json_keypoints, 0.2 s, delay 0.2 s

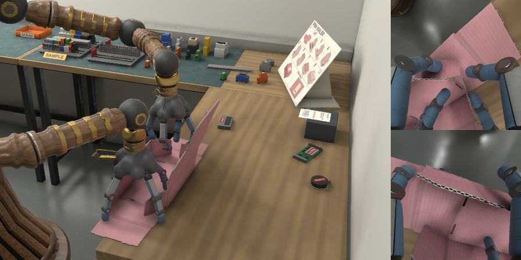R 720 -132 869, 0 -1 -100, 50 87 -1, 195, tips 0 -110 179, 110 0 179, -2 109 179, -110 0 179. L 735 134 913, 9 -6 -99, 2 100 -6, 47, tips 0 38 173, 49 2 176, 0 -29 172, -49 2 177. Base. Camera 1182 -1114 1707, -25 84 -49, 96 30 2
{"right": {"points": [719.7, -130.7, 988.5, 666.8, -225.3, 869.2, 773.6, -38.3, 867.9], "thumb": [0.0, -109.7, 179.5], "index": [109.6, -0.1, 178.7], "middle": [-2.2, 109.2, 179.0], "ring": [-109.7, 0.1, 178.9]}, "left": {"points": [723.9, 141.3, 1032.0, 735.6, 167.9, 910.8, 734.6, 100.7, 914.6], "thumb": [0.0, 37.9, 173.3], "index": [49.5, 2.0, 176.3], "middle": [0.2, -29.1, 171.5], "ring": [-49.5, 2.2, 176.7]}, "base": [0.0, 0.0, 0.000]}

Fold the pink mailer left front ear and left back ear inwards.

{"right": {"points": [721.1, -128.2, 978.1, 668.4, -222.2, 864.0, 767.5, -46.1, 852.6], "thumb": [0.0, -109.5, 178.6], "index": [109.7, 0.9, 179.7], "middle": [-0.3, 101.2, 182.0], "ring": [-108.9, 0.0, 179.4]}, "left": {"points": [722.5, 99.9, 1036.4, 735.2, 112.4, 915.8, 734.2, 69.2, 919.0], "thumb": [0.0, 24.3, 171.7], "index": [35.0, -0.2, 172.0], "middle": [0.0, -15.2, 168.3], "ring": [-35.0, 0.0, 172.4]}, "base": [-0.1, -0.1, 0.000]}
